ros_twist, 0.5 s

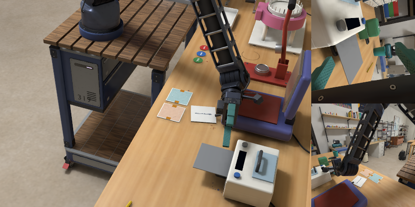R 670 605 108, 96 14 -25, 25 0 97, 110. Camera 1588 664 944, -74 -24 -63, -34 94 4

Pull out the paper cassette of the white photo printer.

twist: {linear: {x: 0.075, y: 0.013, z: -0.019}, angular: {x: -0.01, y: 0.01, z: -0.02}}
gripper: {position: 0.110}
